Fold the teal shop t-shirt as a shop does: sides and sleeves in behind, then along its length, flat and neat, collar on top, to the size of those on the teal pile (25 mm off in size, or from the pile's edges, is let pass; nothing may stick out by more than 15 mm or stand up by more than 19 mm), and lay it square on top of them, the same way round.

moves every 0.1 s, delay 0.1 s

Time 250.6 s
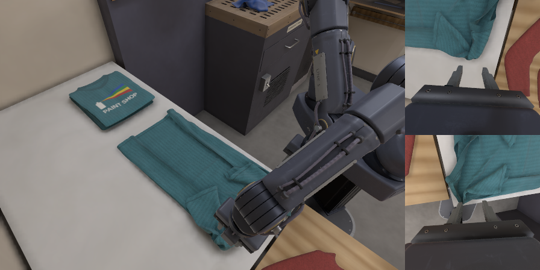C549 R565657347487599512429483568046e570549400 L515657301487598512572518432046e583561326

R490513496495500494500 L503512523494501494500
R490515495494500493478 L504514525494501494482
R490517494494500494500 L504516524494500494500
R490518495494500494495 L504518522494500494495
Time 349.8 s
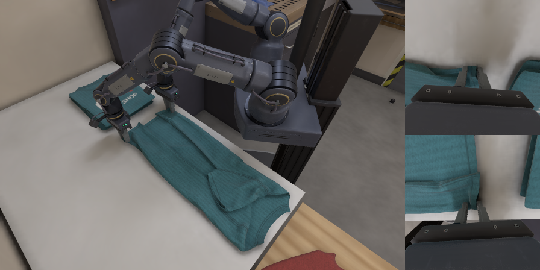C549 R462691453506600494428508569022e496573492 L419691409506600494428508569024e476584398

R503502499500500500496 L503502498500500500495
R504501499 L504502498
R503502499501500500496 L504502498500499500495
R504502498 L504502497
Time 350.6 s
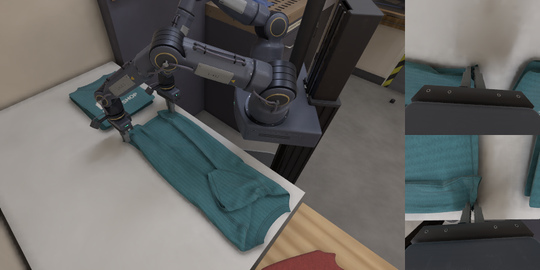C549 R463690452506600494428508569007e496572491 L420690407506600494428508569007e476582397

R503502500
hold
hold
hold
hold
L502503499
hold
L502502499
hold
hold
hold
hold
hold
R503503500
hold
R503502500
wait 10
R502503500
hold
R502502500
L502503499
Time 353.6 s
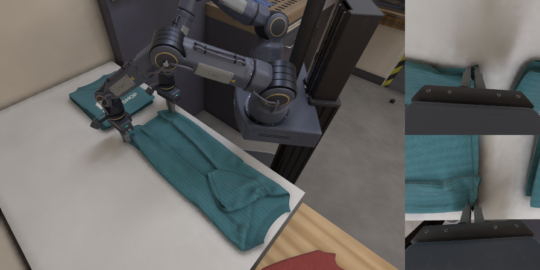C549 R464690452506600494428509569006e496572491 L421690407506600495428508569007e476582396

hold
L502502499
hold
hold
hold
hold
hold
hold
hold
hold
hold
L502503499
hold
L502502499
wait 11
R502499500 L502499499499500500500
R502495500500500499500 L502495499499500499500
R502491500 L501491500499500499500
R500488500500500499495 L500487500499500499495
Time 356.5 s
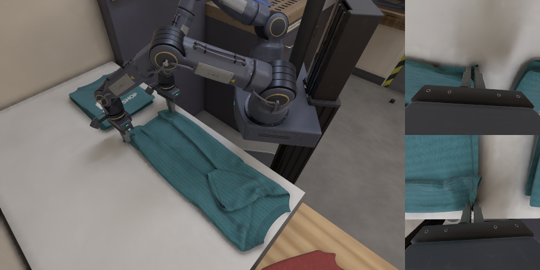C549 R464689452507600494428509569005e497572492 L421689407507600494428509569006e477582397

R499485501499500499500 L499485500
R499484501499500499500 L498484501498500499500
R499483501499500499500 L498482502
R497482501499500498500 L498481501498500499500
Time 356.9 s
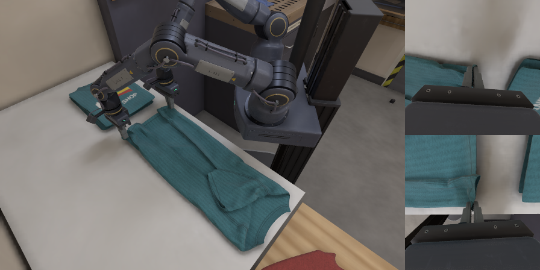C549 R463683452508599493428511569004e498569494 L420683407508599492428512569003e478579397

R496481503 L497481501
R495481504499500499500 L495481502499500498500
R494481503498500499500 L493481504499500498500
R493481504498500498500 L492482505498500498500
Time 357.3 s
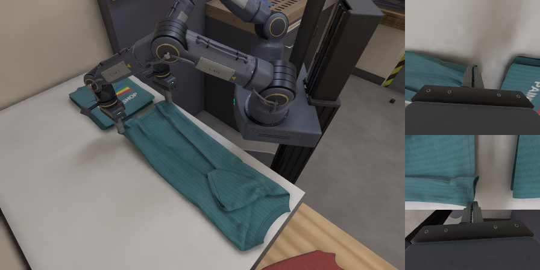C549 R461675453510599491428513568004e500566497 L418675407510599490428514568003e478577398

R492482505 L492482505
R492484504499500499500 L492483504499500499500
R493486503499500499500 L493485504499500499500
R495488503499500499500 L494489504
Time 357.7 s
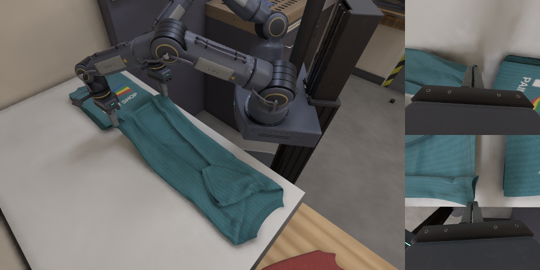C549 R457668454512599489429516568004e501564500 L414668409512599488429517568003e478579401

R497493503 L497493503499500500500
L500497501
hold
hold
hold
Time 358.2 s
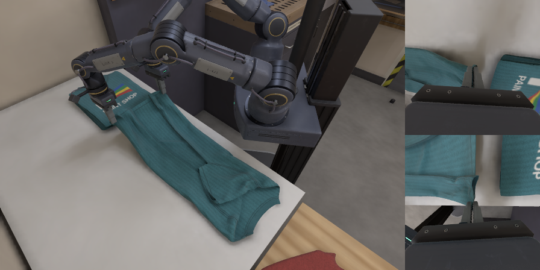C549 R456666455513599489429517568004e501564501 L412666410513598487429518568003e477581402

hold
hold
hold
R501499500
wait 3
B505496500
B516489500
B529481500
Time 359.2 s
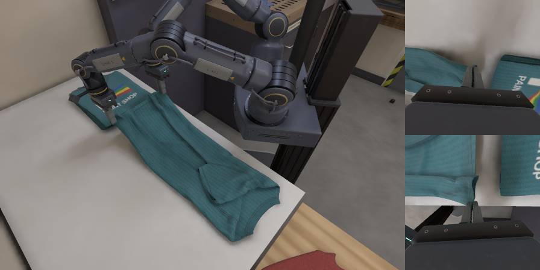C549 R456665455513599489429517568004e501564502 L412666410512598487429518568003e477581403

B540473500
B545469501
B546469501
B542472500
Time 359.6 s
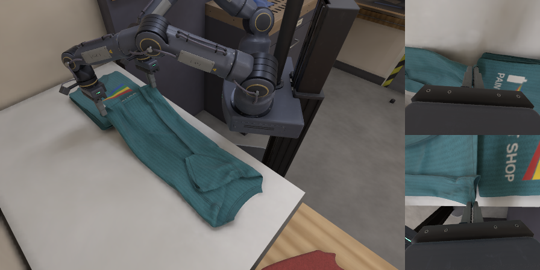C549 R441666468513598489429517568004e487564514 L398666423513598487429518568003e463581416

R503498499500500500500 B534477500
B523484500
B509494500
B502499500
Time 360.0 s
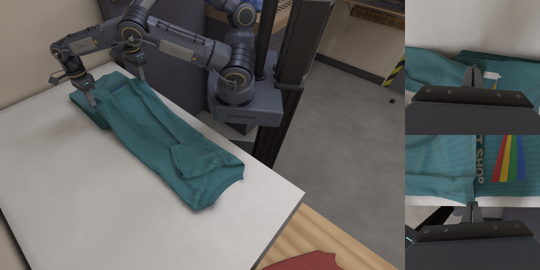C549 R428666481513598488429518568004e474564526 L384666436513598487429518568003e450580427

hold
B502499500
B503498500
B504497500
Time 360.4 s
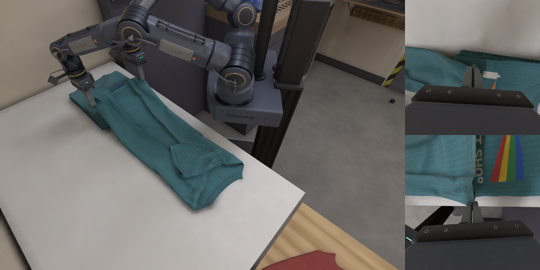C549 R428665481513599489429517568004e473564527 L385666435512598487429518568003e449580428

B504497500
B505496500
B506496500
B506496500
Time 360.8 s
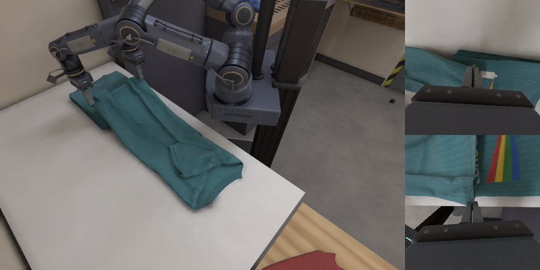C549 R427666482513598489429517568004e471564528 L383666437513598487429518568003e448581429

B506496500
B507495500
B508495500
B508494500
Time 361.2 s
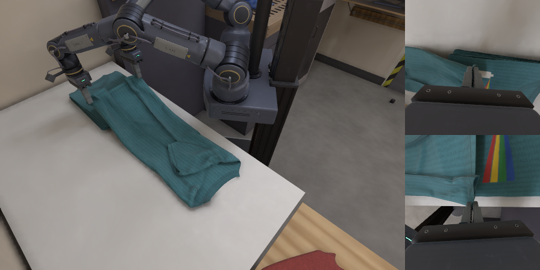C549 R424666485513598489429517568004e469564531 L380666440513598487429518568003e445581432

B508494500
B509494501
B509494501
B509494500
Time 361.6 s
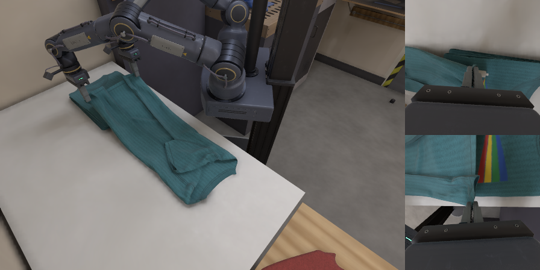C549 R421666488513598489429517568004e466564534 L377666443513598487429518568003e442581435

B509494500
B509494500
B509494500
B509494500
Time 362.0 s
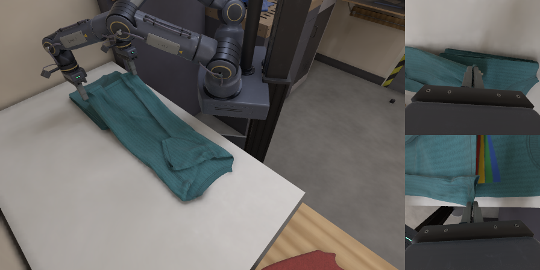C549 R417666491513598489428517568004e462564537 L374666446513598487429518568003e439581438

B508494500
B508494500
B508495500
B508495500
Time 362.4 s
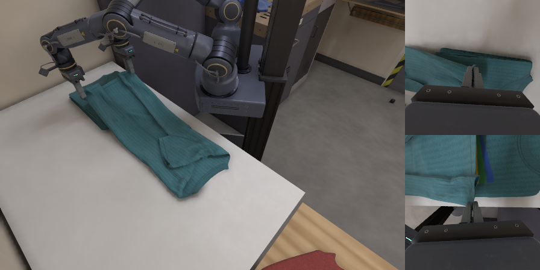C549 R414666494513598489429517568004e459564540 L370666449513598487429518568003e435581441

B507495500
B507495500
B506496500
B505497500
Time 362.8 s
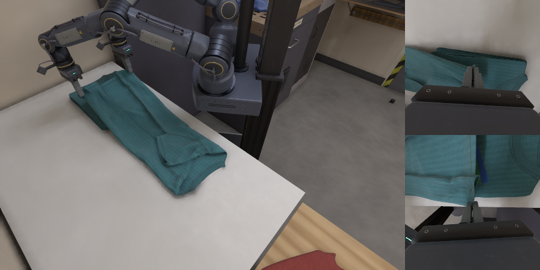C549 R411666496513598489428517568004e456564542 L368666451513598487429518568003e433581443

B505497500
B504497500
B503498500
B502498500
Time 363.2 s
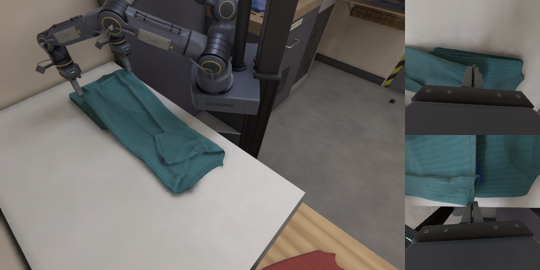C549 R409666498513598489428517568004e454564544 L366666453513598487429518568003e431581445

B502499500
hold
hold
hold
